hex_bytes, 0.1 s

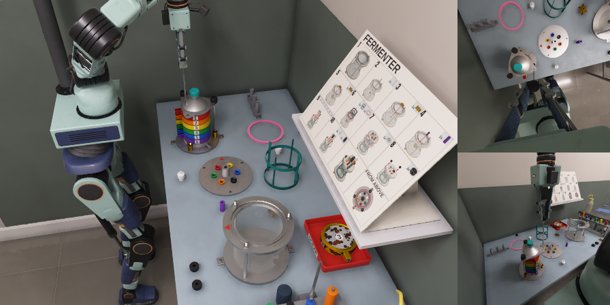R -153 665 1203, 0 100 0, 20 0 -98, 25. Base. Camera 1065, 0 67 75, 100 0 0

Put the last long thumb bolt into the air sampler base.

80C80184D800800800FFF800800800
